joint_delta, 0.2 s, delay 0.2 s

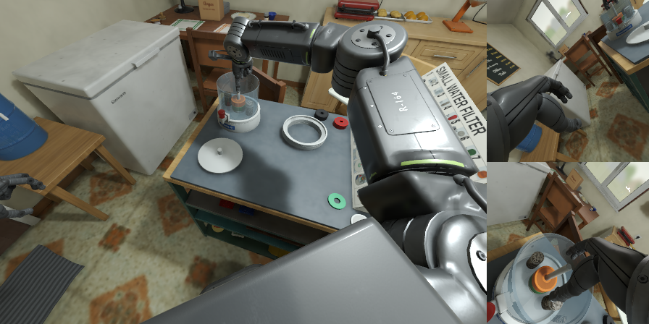R joints 103 30 -110 66 71 -64 69, 703 -241 177, 2 0 -100, 90 -43 2, 73, tips 13 -3 105, 20 82 105, 6 82 105, -8 33 55, -18 33 50. L joints 105 100 -111 124 83 -32 2, 457 350 159, 28 -12 -95, -87 39 -31, 40, tips 13 -13 104, 20 -66 105, 5 -65 105, -8 -34 56, -18 -32 50. Torso joints 693. Base. Head -22 54. Camera 122 -26 534, 55 -22 -81, -37 -93 0

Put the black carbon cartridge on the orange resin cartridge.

R560605499560502430511501t500500500i500500500m500500500r500500499l500500500 L500499500500499500501501t500500500i500500500m499499501r500500500l500500500 B500500500
